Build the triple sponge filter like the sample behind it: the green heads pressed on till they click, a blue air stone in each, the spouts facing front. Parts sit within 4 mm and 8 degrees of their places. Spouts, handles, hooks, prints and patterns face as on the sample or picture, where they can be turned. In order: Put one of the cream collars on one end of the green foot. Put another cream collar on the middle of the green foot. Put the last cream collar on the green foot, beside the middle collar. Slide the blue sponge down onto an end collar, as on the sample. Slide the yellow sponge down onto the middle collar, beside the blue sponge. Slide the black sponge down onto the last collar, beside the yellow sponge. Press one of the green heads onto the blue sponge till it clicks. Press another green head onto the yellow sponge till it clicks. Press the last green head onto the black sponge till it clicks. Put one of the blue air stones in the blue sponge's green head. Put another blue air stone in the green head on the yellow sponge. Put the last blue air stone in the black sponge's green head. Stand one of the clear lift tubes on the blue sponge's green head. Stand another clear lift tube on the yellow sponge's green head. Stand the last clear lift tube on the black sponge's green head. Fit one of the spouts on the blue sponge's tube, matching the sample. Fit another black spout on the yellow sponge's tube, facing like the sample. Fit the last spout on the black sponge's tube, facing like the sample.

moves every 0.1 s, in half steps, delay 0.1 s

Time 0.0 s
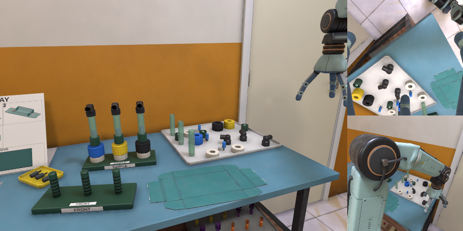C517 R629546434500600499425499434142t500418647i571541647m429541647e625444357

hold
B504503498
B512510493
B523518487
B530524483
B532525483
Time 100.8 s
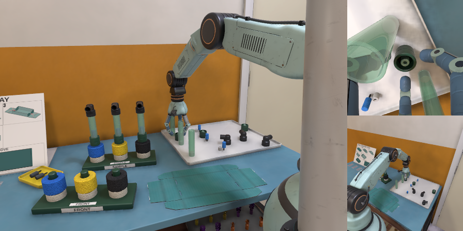C517 R499596486500600499425501566048t500468647i528516647m473516647e534491419

R500510500
R500504500
hold
hold
Rt500505500i496497500m505497500
hold
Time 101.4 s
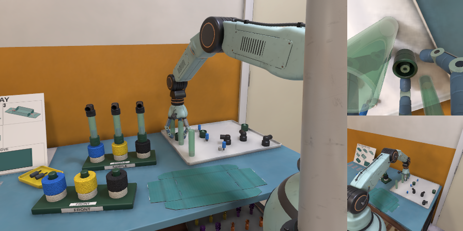C517 R499598486500600499425500566046t500469647i527516647m473516647e534492419

Rt500505500i495497500m505497500
Rt500505500i495497500m505497500
Rt500505500i495497500m505497500
Rt500505500i495497500m505497500
Rt500503499i496498498m505497498
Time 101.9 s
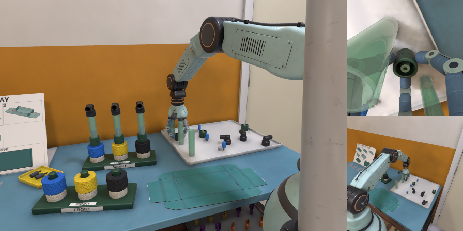C517 R499598486500600500425500566033t500476647i522512647m479513648e534492419

Rt500509496i488493494m512492493
Rt500515493i481489490m520488489
Rt500517492i480488489m521488488
Rt500516493
hold
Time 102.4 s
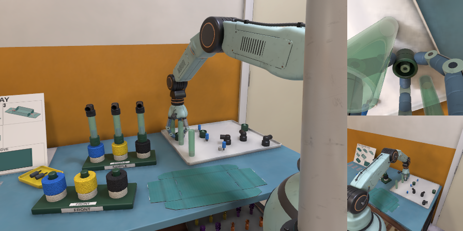C517 R499598486500600499425501566030t500477646i520512646m480511646e534492419

hold
R500486500
R500468500
R500444500
R500426500500498500500
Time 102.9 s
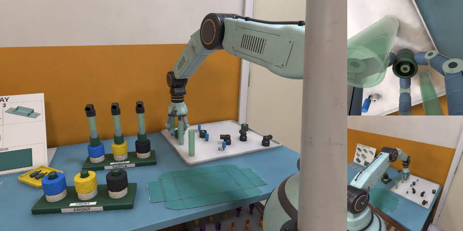C517 R499592486500600500425500566030t500477646i520512646m480511646e534488418

R500406500500496500500
R500396500
R500392500500496500500
R500390500
R500392500497496499500
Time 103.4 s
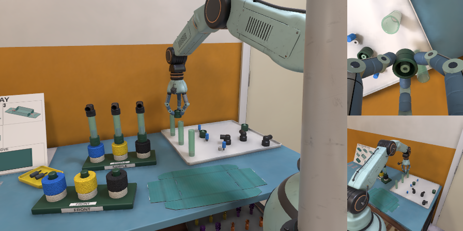C517 R499564486500600500423500564030t500477646i520512646m480511646e537473413

R500398500497496499500
R500418500
R496436495500498500500
R482450479
R465458459500496500500
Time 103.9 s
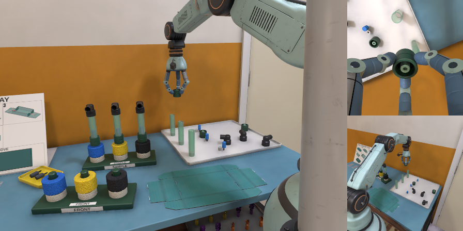C517 R497543484500600500421500562030t500477646i520512646m480511646e538466409

R447466440
R436474425500496500500
R430480416
R430484414497496499500
R430488416497496499500
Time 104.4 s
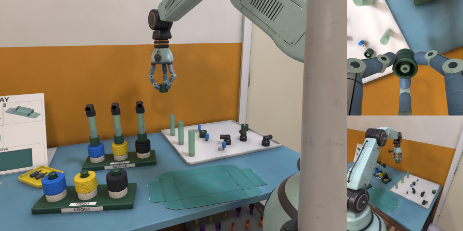C517 R481536464501600500419501559030t500477646i520512646m480511646e532456396

R429492419500496500500
R429494417500496500500
R430496414498496501500
R430498416498496501500
R429498419498496501500
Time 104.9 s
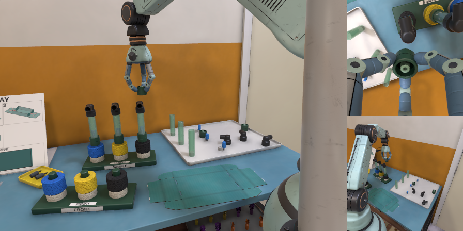C517 R462534441501600500417501556030t500477646i520512646m480511646e525452385

R428502415498496501500
R429504417500496500500
R428506415500496500500
R430508416500496500500
R431512418499496503500
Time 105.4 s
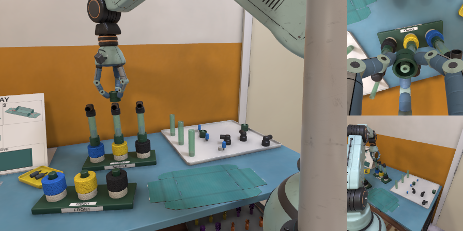C517 R443535418502600500415501553030t500477646i520512646m480511646e516453376

R431514418499496503500
R431516418500496500500
R431520418500496500500
R431526418498496501500
R431532418498496501500
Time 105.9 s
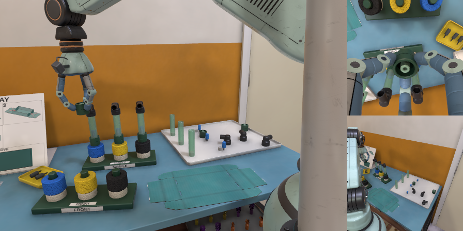C517 R425540395502600500413501550030t500477646i520512646m480511646e505461368

R436540425500496500500
R440550430501496502500t500516493i481488490m520490490
R454562446499496503500
R468574464
R486582484500496500500
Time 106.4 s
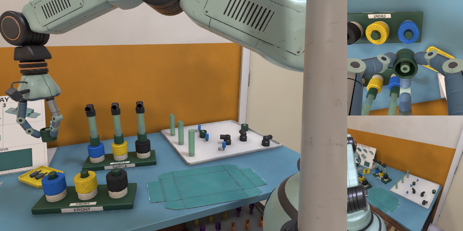C517 R411555378502600500412502547030t500477646i520511646m481512646e494474361

R496582495
R500564500
R501544502t500511496i487491494m514493494
R501522502
Rt500511495
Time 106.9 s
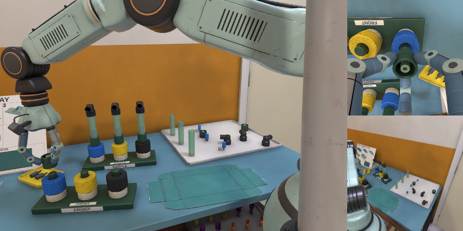C517 R411571378502600500411502545030t500477646i521511646m481512647e491481361

hold
hold
R500510500t500514494i483489491m517490491
R500520500498498501500t500522489i473484483m527484483
R500522500t500526486i468481478m532481478
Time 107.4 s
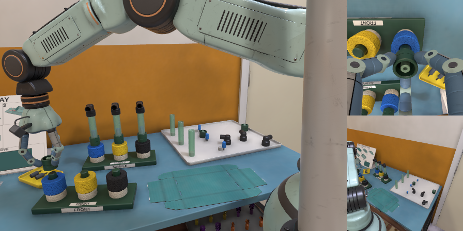C517 R411573378502600499411502545030t500477646i520511646m481512646e490481362

R500518500500500500500t500526485
R501518497
R501518497
R500516500t500525486i469481478
R500520500t500528484i465479473m535479473
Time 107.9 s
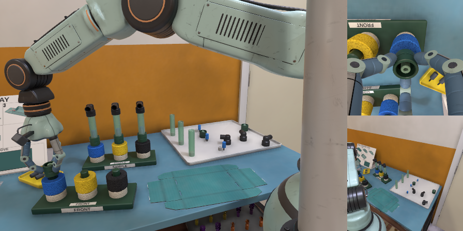C517 R411576378501600499411501545029t500478645i520512646m481512646e490483362

R500524500t500531481i462477468m538477468
R500528500t500534478i460475464m541476463
R500534500i459476464m541476463
R500536500i460477465
R500530500m541476464
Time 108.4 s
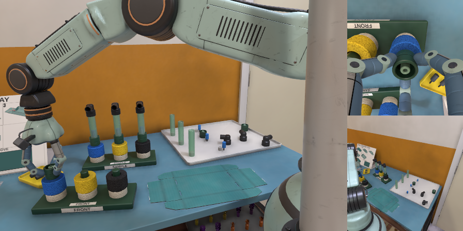C517 R411579378501600500411501545028t500478645i519511645m481511645e489484362

R500528500
R500522500
R500514500
R500508500
R500502500
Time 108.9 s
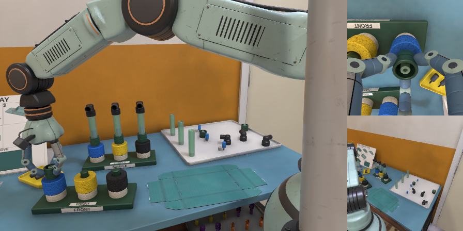C517 R411578378501600499411501545028t500478645i519511645m481511645e489484362

hold
R500502500
hold
hold
R500500500
R500496500
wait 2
R500498500t500518491i477486486m524486485
R500500500t500501500i499500500m501500500
R500502500t500498500i502501500m499501500
R500502500t500496500i503502500m497502500
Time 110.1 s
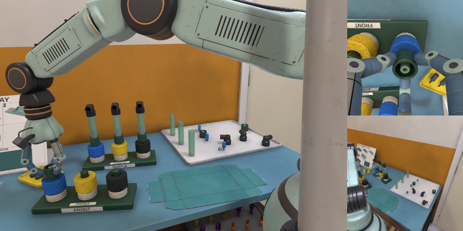C517 R411578378501600500411501545032t500476646i521513646m479512646e489484362

Rt500494500i505502500m494504500
Rt500492500i506503500m494504500
Rt500495501i505502501
Rt500498501m498501500
hold
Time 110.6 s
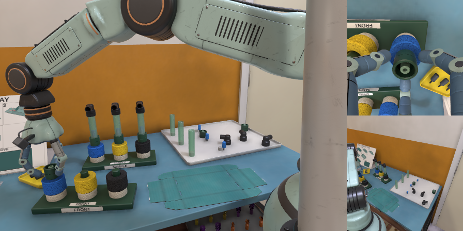C517 R411578378502600499411502545047t500469646i527516646m473516646e489484362

hold
R500486500
R502470499
R508462499
R519462500
R545466501
